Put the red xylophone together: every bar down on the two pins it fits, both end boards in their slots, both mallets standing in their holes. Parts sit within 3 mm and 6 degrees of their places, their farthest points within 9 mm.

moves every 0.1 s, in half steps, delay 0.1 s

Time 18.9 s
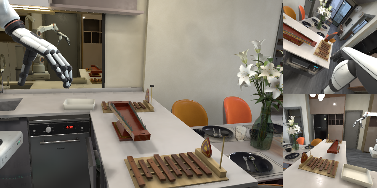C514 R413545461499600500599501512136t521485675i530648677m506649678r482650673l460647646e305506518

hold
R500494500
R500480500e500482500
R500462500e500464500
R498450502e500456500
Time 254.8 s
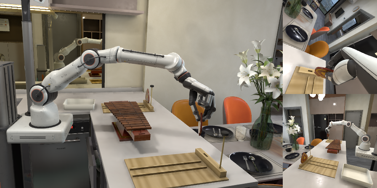C514 R573589514501595469598494483001t521553676i533575678m509576677r486560580l469559572e437529552

R439476510502536504500
R435482509502536504500
R433486509502536504500
R431492511499536506500
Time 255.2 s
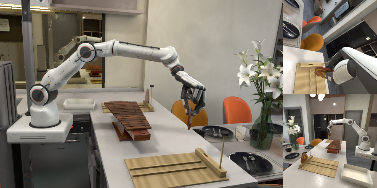C514 R563584516493596472592495460001t521553676i533575678m509576677r486560579l469560572e430520557

R427498511499538508500
R422502512497536508500
R420506512497536508500
R418508512497536508500
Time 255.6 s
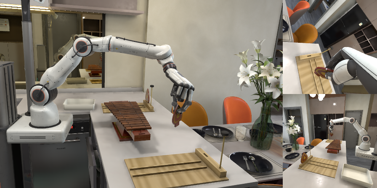C514 R547583518484596475578497437001t521553676i533575678m509576677r486560579l469560572e424514560

R418512512497536508500
R414516511495536510500
R412520513495536510500
R414524513493534509500
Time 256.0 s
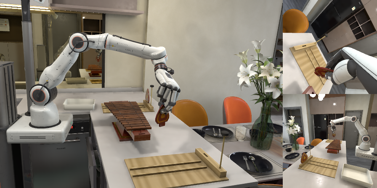C514 R527585521474594479556497417001t521553676i533575678m509576677r486560579l469560572e419510563

R414528513493534511500
R425532510495530510500
R447532507495520508500
R470524503497512506500
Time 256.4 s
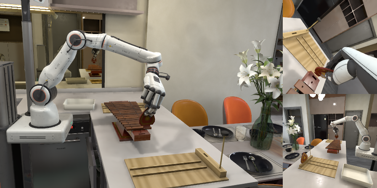C514 R510591524465592482535495406001t521553676i533575678m509576677r486560579l469560572e415507565

R488514503
hold
hold
R496498500500500502500
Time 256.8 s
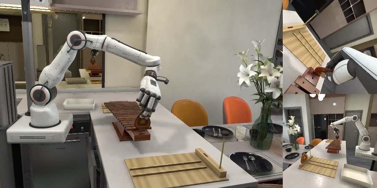C514 R506594525463591483530494405001t521553676i533575678m509576677r486560579l469560572e416508565

hold
hold
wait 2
R498500498
hold
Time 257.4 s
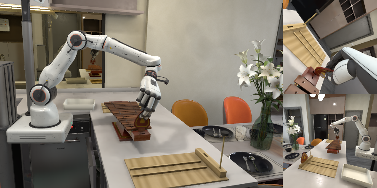C514 R506594525462591483530495405001t521553676i533575678m509576677r486560579l469560572e416508565

Rt504527490i497484493m499489495r500501500
hold
hold
hold
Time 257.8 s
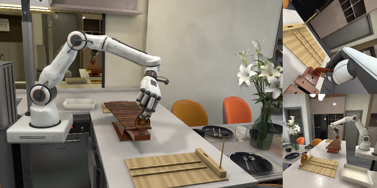C514 R506594525462591483530495405001t521553676i535574678m509577678r486561580l469560572e416508565

hold
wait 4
R498498498498504498500
R501500494494510497500
R501502494494512499500
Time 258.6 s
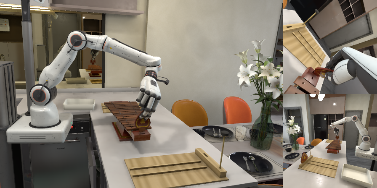C514 R506594524462591483528493404001t521553676i535574678m509577678r486561580l469560572e416508565

R498504498
R498504500
R496508500
R498510500
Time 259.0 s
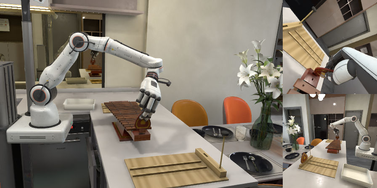C514 R506595524461591483524491403001t521553676i535574678m509577678r486561580l469560572e419510565

R498510500
R498510500
R498510500
R498512500
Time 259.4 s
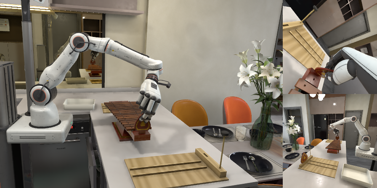C514 R506598524461591482524491403001t521553676i535574678m509577678r486561580l469560572e419510565

R498514500
R496516500
R496516500t506527490i495485494
R496518500
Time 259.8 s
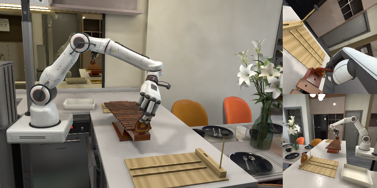C514 R506600524461590482524491403001t521553676i535574678m509577678r486561580l469560572e420511565

R496518500
R496518500
R496518500
R496512500
